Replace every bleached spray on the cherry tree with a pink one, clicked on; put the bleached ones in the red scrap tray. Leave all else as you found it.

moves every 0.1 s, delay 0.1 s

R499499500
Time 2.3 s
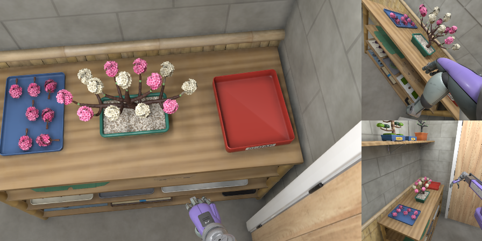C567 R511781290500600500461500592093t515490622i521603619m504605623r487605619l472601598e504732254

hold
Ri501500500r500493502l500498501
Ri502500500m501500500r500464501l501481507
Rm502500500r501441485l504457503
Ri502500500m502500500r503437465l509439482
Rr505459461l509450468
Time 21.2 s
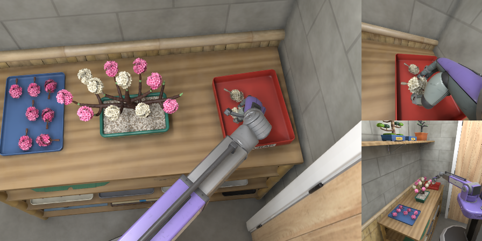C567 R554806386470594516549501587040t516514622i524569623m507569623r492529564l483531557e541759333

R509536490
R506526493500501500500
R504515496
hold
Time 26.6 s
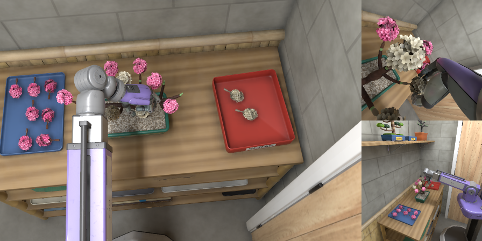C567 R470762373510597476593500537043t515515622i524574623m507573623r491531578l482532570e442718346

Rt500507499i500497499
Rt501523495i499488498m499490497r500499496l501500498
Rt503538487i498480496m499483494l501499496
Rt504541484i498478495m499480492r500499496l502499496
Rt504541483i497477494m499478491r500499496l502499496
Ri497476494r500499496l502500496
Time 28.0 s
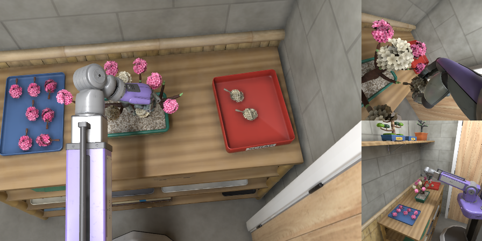C567 R471757371510597476593500537039t515519622i523572623m506572623r492528567l483530558e443713345

R501498499r500500497
hold
hold
R506490502501502501500t504534488i499481496m499482494r500500498
R514479504502504502500t503529491i499484497m499485495
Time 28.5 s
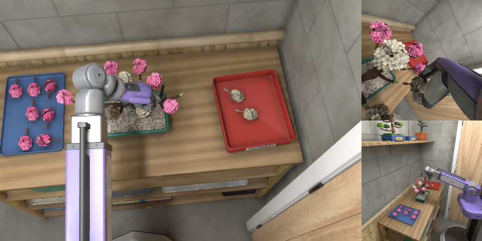C567 R471756371510597476593500537039t515519622i523572623m506572623r492528565l483531557e443712345

R526468506505507503500t502525493i499486498m500487496
R537463507508511505500t502523494i499487498m500488497
R550467509511518508500t502521495
R560479510513522510500t502520495i499488498m499489497
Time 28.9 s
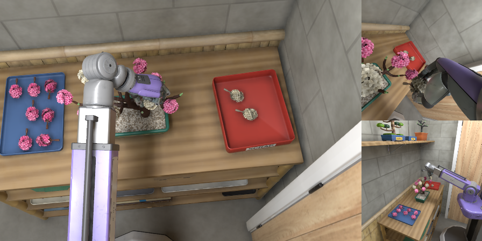C567 R480745373503598482596502528040t515518622i524573623m507573623r492528564l483531557e452702347

R565499512514524509500t502519496i499489498m499490497
R564515513515523507500
R560530514514522505500t501518496i499490498m500491497
R556538514512520504500i499491499
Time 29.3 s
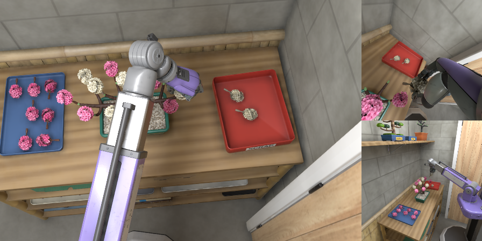C567 R507744379487599505599514495040t515517622i524572623m506572623r492528564l483531557e482700352

R551544513511518503500m500492498
R548548512510517502500
R545552510510516502500t502517496
R543554508509515502500
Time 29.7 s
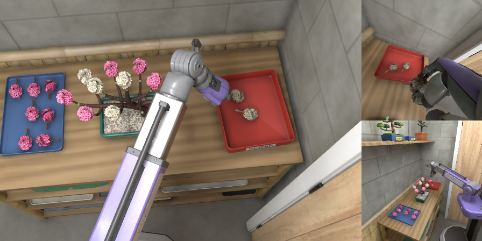C567 R528762385485596522594521473040t515517622i524572623m507572623r492528564l483531557e500715356

R539557506508514501500
R537559505507514501500
R534561503507514501500
R530562501507513501500
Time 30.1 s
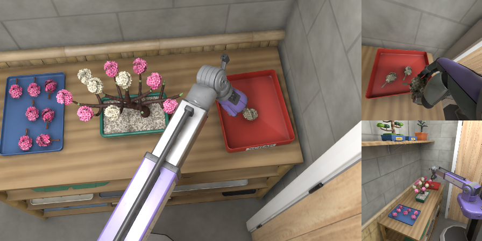C567 R544784388488593535586527458040t515517622i524572623m507572623r492528564l483531557e513735357

R526563498506511501500
R521562495505509501500
R513554493504507500500
R505543491
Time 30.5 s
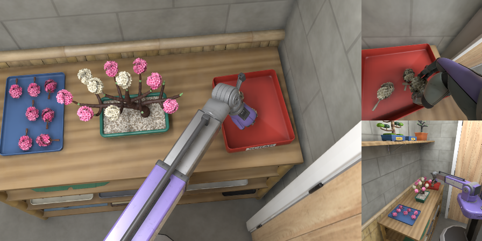C567 R555809388492589544579533448040t515517622i524572623m507572623r492528564l483531557e521755356

R500529491
R497519493500501500500
R497510496
hold
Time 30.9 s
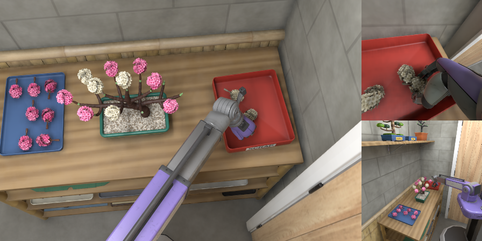C567 R555820385493589546577534446040t515517622i524572623m507572623r492528564l483531557e521763353

hold
hold
R500501500t501509499i499496499m500496499r500500499
Rt500501500i500501500m500501500r500500501
